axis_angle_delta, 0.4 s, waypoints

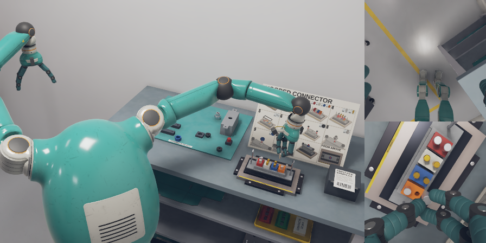R -160 -723 127, 11 2 -99, 95 -28 10, 0, tips 0 -8 145, 12 12 146, -12 1 144. L 552 98 274, 0 0 -100, 0 -100 0, 126, tips 0 75 145, 12 -74 147, -12 -74 147. Base. Camera -999 208 1031, 73 -40 -55, -46 -89 4

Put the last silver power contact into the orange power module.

right position: -1.6 -0.8 -2.3; rotation: -0.99 -0.05 0.11 0.7; thumb: 0.0 0.9 -0.4; index: 0.0 -1.6 -0.7; middle: 0.0 -0.3 -0.1
left position: 0.0 0.0 0.0
